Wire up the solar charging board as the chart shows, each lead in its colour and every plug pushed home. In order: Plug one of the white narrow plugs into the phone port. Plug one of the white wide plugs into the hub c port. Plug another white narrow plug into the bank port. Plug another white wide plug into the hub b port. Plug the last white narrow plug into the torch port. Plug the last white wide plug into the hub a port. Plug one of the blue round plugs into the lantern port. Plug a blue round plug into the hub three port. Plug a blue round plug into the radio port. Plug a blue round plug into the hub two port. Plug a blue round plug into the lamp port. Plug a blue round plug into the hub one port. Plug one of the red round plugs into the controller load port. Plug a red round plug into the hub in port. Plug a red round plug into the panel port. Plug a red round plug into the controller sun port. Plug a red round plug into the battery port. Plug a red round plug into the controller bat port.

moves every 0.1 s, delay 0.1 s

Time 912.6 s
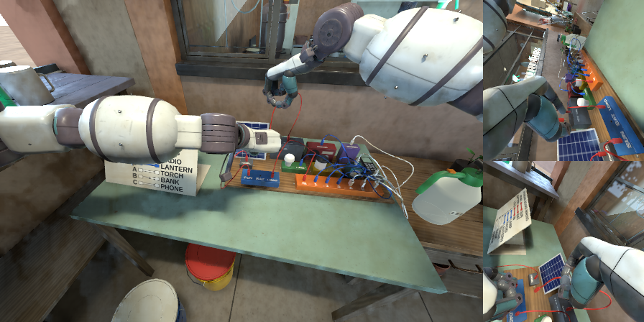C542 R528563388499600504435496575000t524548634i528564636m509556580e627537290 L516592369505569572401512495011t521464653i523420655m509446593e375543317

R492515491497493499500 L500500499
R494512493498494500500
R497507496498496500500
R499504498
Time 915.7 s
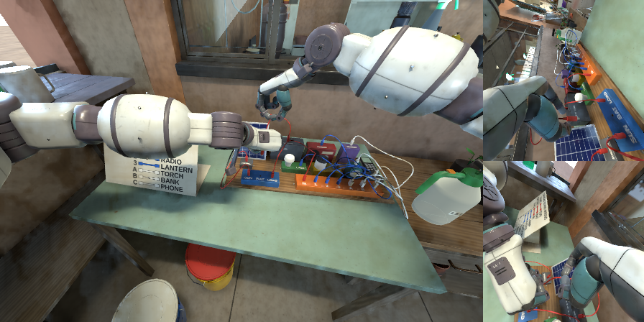C542 R523571383500600500425500566000t524548634i528564636m509556580e625540291 L519597378502569572400508495011t521464653i523420655m509446593e380542320

Lt500495500i501505500
hold
Lt500496500i501505500
Lt500496500i500505500
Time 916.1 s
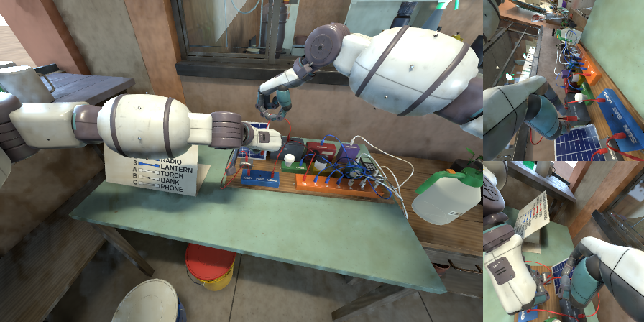C542 R523571383500600499425500566000t524548634i528564636m509556580e625540291 L519597378502569572400508495004t521460653i524424655m509446593e380542320

Lt500496500i500505500
Lt500498500i500501500
Lt500497499i501504499m500500499
Lt500499500i500501500m499500500
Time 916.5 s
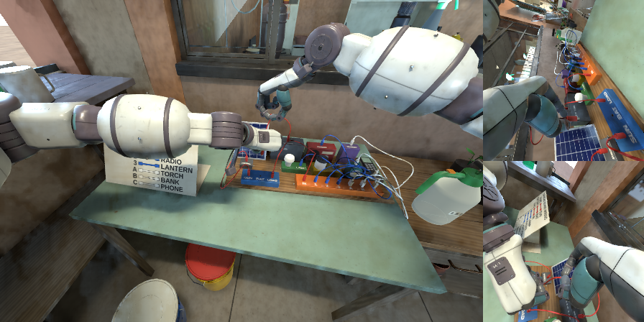C542 R523571383500600500425500566000t524548634i528564636m509556580e625540291 L519597378502569572400508495000t522456653i524429655m509446593e380542320

Li500501500
Lt500497499i500504499m500500499
Lt500492498i501508498m501500496
Li501508497
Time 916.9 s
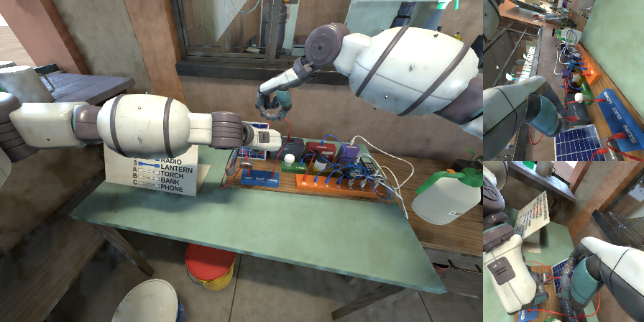C542 R523571383500600500425500566000t524548634i528564636m509556580e625540291 L519597378502569572400508495000t522454653i524431655m508446592e380542320

Lt501493498m500500496
Lt501494498i501505498m500500496
Lt501495499i501504499m500500496
Lt501494499i501505499m500500496
